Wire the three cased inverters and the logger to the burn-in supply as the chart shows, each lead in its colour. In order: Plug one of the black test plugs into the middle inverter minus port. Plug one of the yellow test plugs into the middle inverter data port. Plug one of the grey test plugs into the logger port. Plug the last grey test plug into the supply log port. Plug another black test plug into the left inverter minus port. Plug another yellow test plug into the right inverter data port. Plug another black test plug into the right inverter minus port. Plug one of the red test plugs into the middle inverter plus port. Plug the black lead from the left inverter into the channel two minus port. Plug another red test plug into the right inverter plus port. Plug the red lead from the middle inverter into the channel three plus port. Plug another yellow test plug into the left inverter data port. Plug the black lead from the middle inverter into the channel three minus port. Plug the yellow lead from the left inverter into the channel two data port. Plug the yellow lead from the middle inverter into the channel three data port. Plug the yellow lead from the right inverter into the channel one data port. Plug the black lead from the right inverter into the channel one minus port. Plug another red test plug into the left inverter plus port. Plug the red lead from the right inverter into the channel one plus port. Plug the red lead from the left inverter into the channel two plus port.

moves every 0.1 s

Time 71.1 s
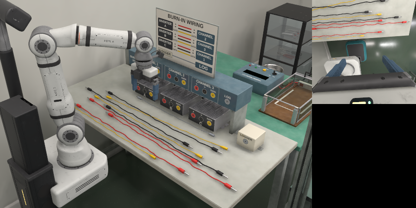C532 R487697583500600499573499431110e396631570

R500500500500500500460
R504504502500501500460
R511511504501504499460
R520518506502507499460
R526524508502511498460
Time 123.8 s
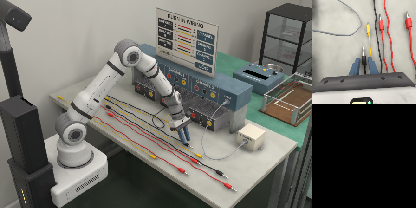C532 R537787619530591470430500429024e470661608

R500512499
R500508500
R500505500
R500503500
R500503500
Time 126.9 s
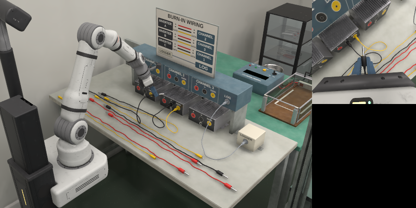C532 R498751676542590508521499402014e433642609

R471504541501482500500
R471506541500481500500
R471509541500481500500
R471512540501481501500
R471514539501481501500
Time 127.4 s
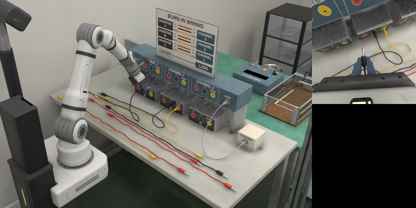C532 R482756699536590523554500416014e430645618

R472517539501482500500
R473521539501484500500
R473524538500487500500
R477527539500493500500
R484530538
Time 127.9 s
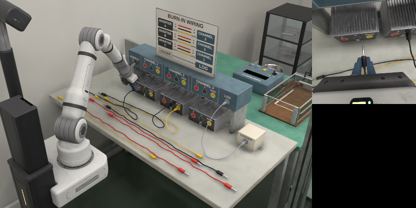C532 R468769720531590530571499430014e428655633

R497533530501499500500
R508532521
R510526512
R507519506
R503509502
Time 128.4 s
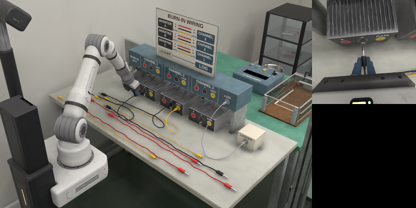C532 R471783729530590531571500430014e431667645

hold
hold
R500500499
R501500500
R504499503
R507499506
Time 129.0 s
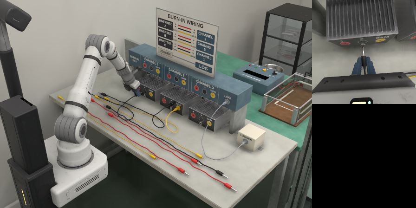C532 R472783730531590531571500430014e432668646

R508500506
R506500505
R505499506
R506499507
R507499507
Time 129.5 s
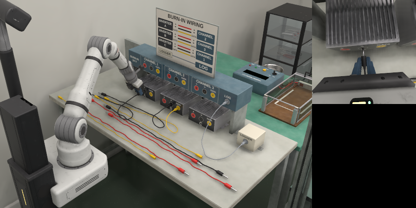C532 R476783733530590531571500430014e434671647

R508499507
R508499507
R509499508
R508499507
R510499509
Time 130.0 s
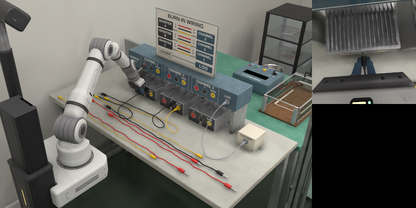C532 R478783736530591530572500430014e435674649

R510500509
R507500506
R505499504
hold
hold
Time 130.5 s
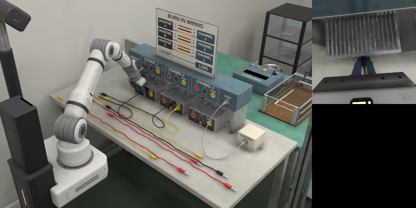C532 R479783737530591530572500430014e436675650

R502500501
R499500498
hold
hold
R500499499500500500500
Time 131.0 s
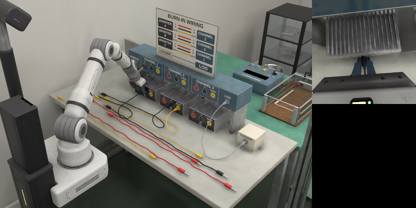C532 R479783737530590531572500430014e436674649

hold
hold
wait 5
R500499500500500500511
hold
hold
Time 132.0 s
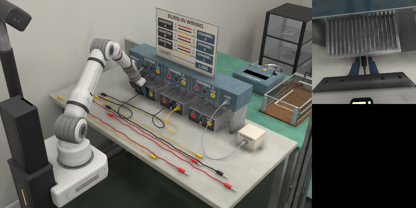C532 R480783737530590531572500430025e436674649

hold
hold
R498495497
R496487492
R496479484500501500500
R500474475500503500500
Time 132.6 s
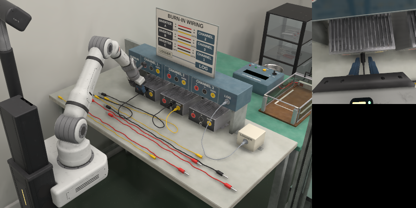C532 R478778734530590531571500430025e435669646

R509478465499506500500
R518486458499510500500
R524495454500513500500
R526499453500516500500
R527500453499517500500
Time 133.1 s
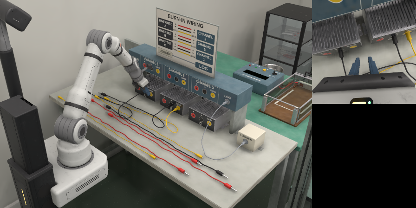C532 R488771711536590525556501417025e437658633

R527501454499518500500
R527502453499518500500
R526501453500518500500
R526500453500518500500
R526500453499517500500
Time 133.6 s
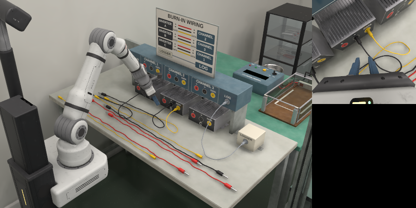C532 R502772685542590511525501403025e442653624

R526501453499517500500
R526501453500518500500
R526501454500518500500
R526501453499517500500
R526501453499517500500
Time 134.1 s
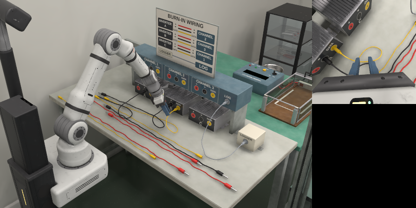C532 R517773660543590497493500400025e449651616

R525500453500518500500
R525500453500518500500
R525501453499518500500
R525502454499517500500
R525501454500517500500
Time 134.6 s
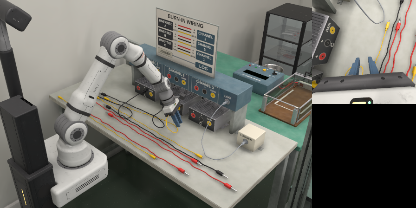C532 R530773634539591483460500408025e457651608

R525501453500518500500
R525501454500518500500
R525503454499516500500
R525504454499513500500
R523506458500510500500
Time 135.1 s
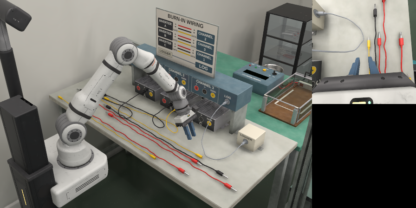C532 R544775609531591472434500425025e467655598

R520509463500506499500
R515511473500503499500
R509511484
R504508492
R502504497
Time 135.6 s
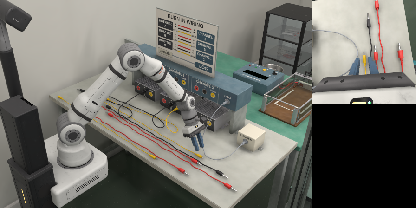C532 R551780596530591471430500429025e474659593

hold
hold
R499500500
R499505500
R499511501
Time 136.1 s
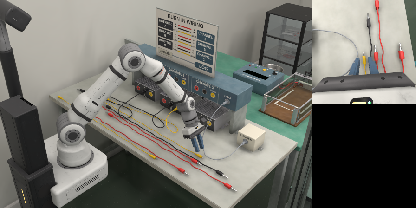C532 R551782596530591471430500429025e474659594

R500517501
R500518501
R500515500
R500512500
R500508499
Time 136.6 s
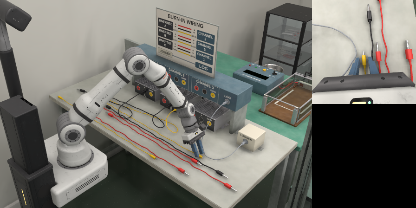C532 R551790596530591471430500429025e479664595

R500506500
R499503500
R500502500
R500501500
hold
R500501500500500500475
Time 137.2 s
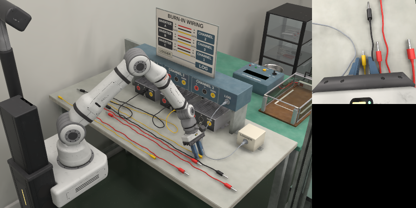C532 R551792596530591471430500429025e479665595

hold
hold
hold
hold
hold
R500492501500499500500
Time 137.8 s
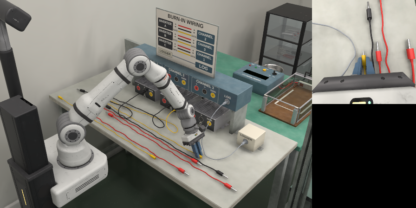C532 R551792596530591470430500429011e479665596

R500482502500497500500
R499473503500493500500
R498470504500488500500
R497471505500484500500
R495474504500482500500
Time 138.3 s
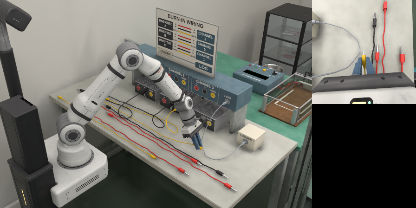C532 R550778598535591476443500418011e471656593

R492476504500482500500
R488479504500482500500
R483487504500482500500
R480494506500482500500
R484499514500482500500
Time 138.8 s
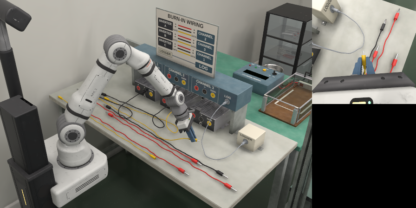C532 R543770600541590489475500403011e460647588

R491500522500482500500
R499501525500482500500
R505501526500482500500
R509501526500482500500
R510501526500482500500
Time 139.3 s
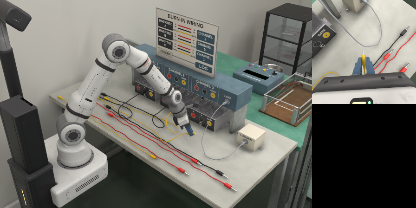C532 R543770614543590503509499400011e460647591

R510501525501481499500
R510501524501481499500
R511502524500482500500
R512503524500482500500
R512504524500481500500
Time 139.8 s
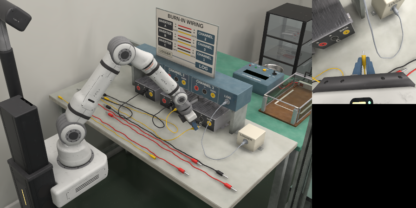C532 R549771627539590518542500409011e465652594

R512505523500481500500
R513508523501481500500
R515510522501482499500
R518514522500486499500
R519518522500491500500
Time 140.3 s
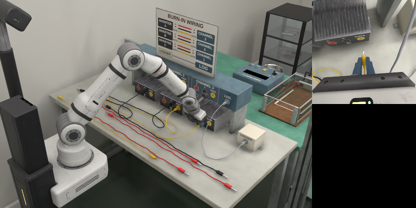C532 R557776639532590529568500427011e474661598

R515519516500495500500
R508515508
R503507503
R501502500
hold
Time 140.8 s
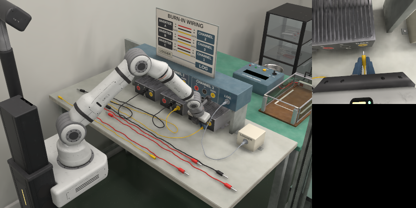C532 R561783644530590531572500430011e480667601

hold
hold
hold
R504499505
R508499510
